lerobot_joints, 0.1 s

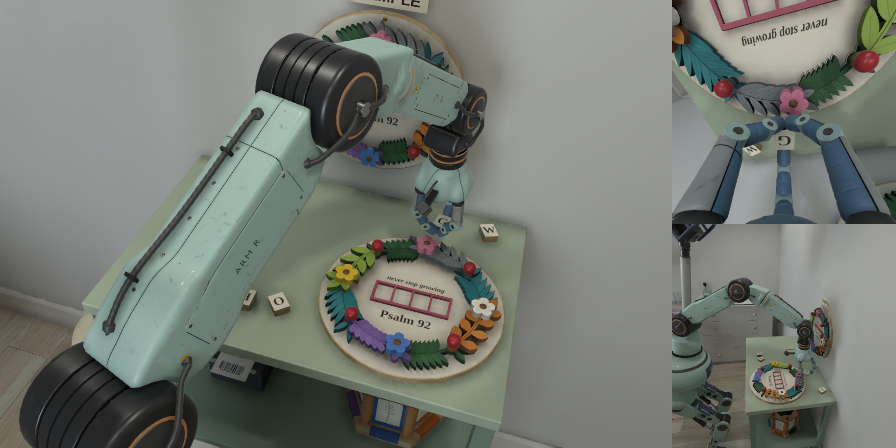R joints 21 43 71 2 54 -70, 566 -230 70, 4 -5 -100, 66 75 -1, 24, tips 0 -8 146, 7 5 147, -37 21 147. Torso joints 231. Base. Camera -280 -272 812, 72 19 -67, 29 -96 4
{"j1.pos": 20.8, "j2.pos": 42.8, "j3.pos": 70.8, "j4.pos": 2.1, "j5.pos": 54.1, "j6.pos": -70.1, "grip.pos": 17, "thumb_x.pos": 0.0, "thumb_y.pos": -7.7, "thumb_z.pos": 145.7, "index_x.pos": 7.4, "index_y.pos": 5.0, "index_z.pos": 146.6, "middle_x.pos": -37.2, "middle_y.pos": 21.1, "middle_z.pos": 146.8, "t1.pos": 231.0, "forward.pos": 0.0, "left.pos": 0.0, "turn_left.pos": 0.0}

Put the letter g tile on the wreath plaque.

{"j1.pos": 19.9, "j2.pos": 33.3, "j3.pos": 89.1, "j4.pos": -0.2, "j5.pos": 43.4, "j6.pos": -71.7, "grip.pos": 6, "thumb_x.pos": 0.0, "thumb_y.pos": -5.8, "thumb_z.pos": 144.8, "index_x.pos": 4.7, "index_y.pos": 5.7, "index_z.pos": 145.8, "middle_x.pos": -32.4, "middle_y.pos": 18.7, "middle_z.pos": 146.3, "t1.pos": 231.0, "forward.pos": -0.1, "left.pos": 0.0, "turn_left.pos": 0.0}
